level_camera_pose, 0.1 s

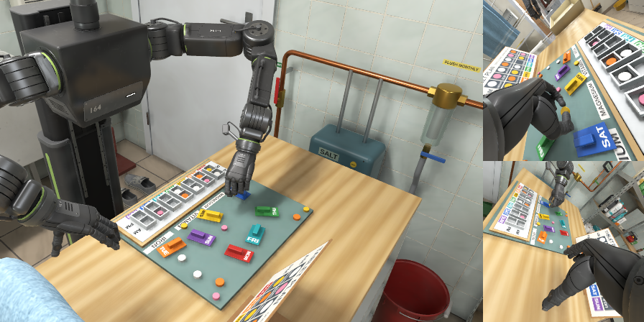R -255 539 496, 0 100 0, 92 0 39, 81, tips 13 -10 103, 18 89 104, 3 90 105, -11 90 102, -24 88 86. L 15 650 796, 1 100 0, 36 0 93, 5, tips 14 -26 90, 16 -50 92, 5 -36 57, -8 -34 51, -18 -33 46. Base. Camera 699, 3 57 82, 100 -5 0
R436635374500600500592500539081t500500500i500500500m500500500r500500500l500500500 L504662449501600500536500593005t500500500i500500500m500500500r500500500l500500500 B500500500

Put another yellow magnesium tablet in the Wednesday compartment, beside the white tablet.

L487663457500600500537500593001t500497499i500502499m500500501
